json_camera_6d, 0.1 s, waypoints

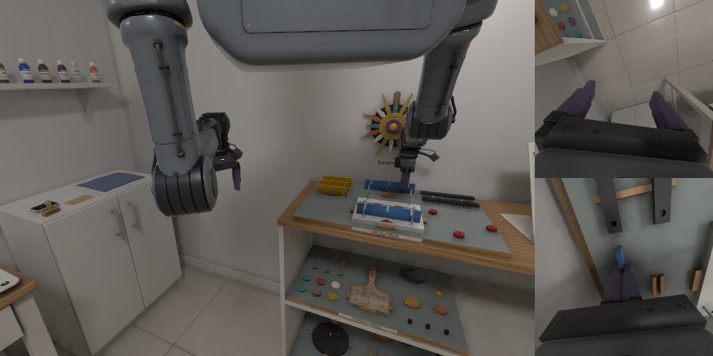R 561 31 1065, 4 94 34, -43 32 -85, 5. L -143 39 834, 4 94 33, -82 22 -53, 94. Base. Camera 456, -4 -94 -33
{"right": {"position": [0.561, 0.031, 1.065], "rotation": [0.904, 0.109, -0.413, -0.426, 0.319, -0.847], "gripper": 0.005}, "left": {"position": [-0.143, 0.039, 0.834], "rotation": [0.577, 0.247, -0.779, -0.816, 0.220, -0.535], "gripper": 0.094}, "base": [0.000, 0.000, 0.000]}

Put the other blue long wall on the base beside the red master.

{"right": {"position": [0.557, -0.012, 1.048], "rotation": [0.900, 0.105, -0.423, -0.434, 0.310, -0.846], "gripper": 0.000}, "left": {"position": [-0.143, 0.039, 0.834], "rotation": [0.568, 0.251, -0.784, -0.822, 0.218, -0.526], "gripper": 0.094}, "base": [-0.001, -0.001, 0.000]}
